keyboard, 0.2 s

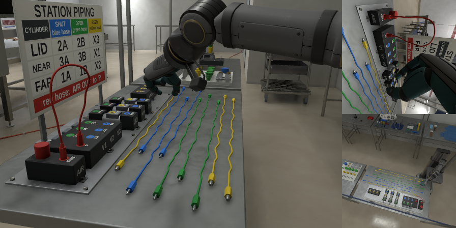R -10 160 638, 22 72 66, -96 5 27, 12, tips 13 22 104, 12 57 105, 5 37 62. Base. Camera 357, 0 31 95, 100 0 0

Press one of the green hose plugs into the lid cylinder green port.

> f6
